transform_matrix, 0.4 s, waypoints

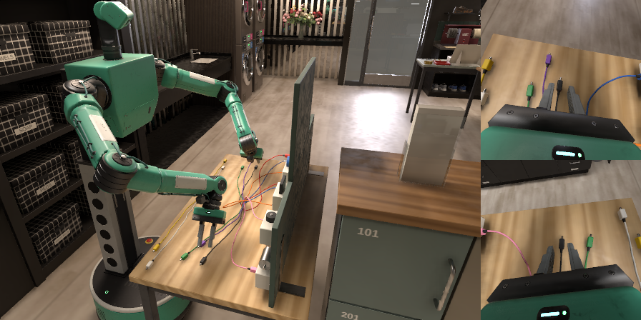R 572 -347 884, 4 -64 -77, -100 -8 1, 28. L 574 338 881, 1 65 -76, 100 -2 0, 28. Base. Camera 954 -1148 1649, -27 85 -45, 96 29 -1
right matrix: 0.069 -0.997 0.038 0.572 -0.765 -0.078 -0.639 -0.347 0.640 0.015 -0.768 0.884; gripper: 0.028
left matrix: 0.015 1.000 0.015 0.574 0.760 -0.021 0.649 0.338 0.649 0.001 -0.761 0.881; gripper: 0.028
base: 0.000 0.000 0.000

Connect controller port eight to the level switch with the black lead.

right matrix: 0.049 -0.998 0.034 0.572 -0.766 -0.059 -0.640 -0.369 0.641 0.005 -0.768 0.836
left matrix: 0.005 1.000 0.013 0.574 0.757 -0.013 0.654 0.356 0.654 0.006 -0.757 0.835
